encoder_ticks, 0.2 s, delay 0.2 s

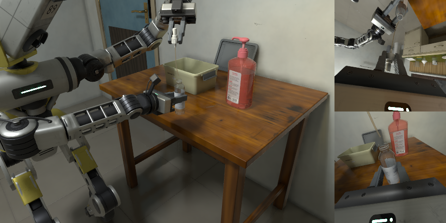R joints 81 -21 -90 63 -65 11 -35, 366 393 116, 0 99 -17, 100 1 1, 35. L joints -4 99 48 87 134 -99 -34, 357 392 313, 39 -59 -71, 83 56 0, 22. Torso joints 186. Camera 935 -150 482, -67 57 -48, 67 74 -5
2975,1806,1026,2761,1313,2175,1650,35,2004,3175,2590,3039,3568,916,1656,22,186

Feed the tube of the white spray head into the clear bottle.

2975,1807,1026,2762,1313,2175,1650,0,2013,3096,2576,3106,3516,931,1657,0,186
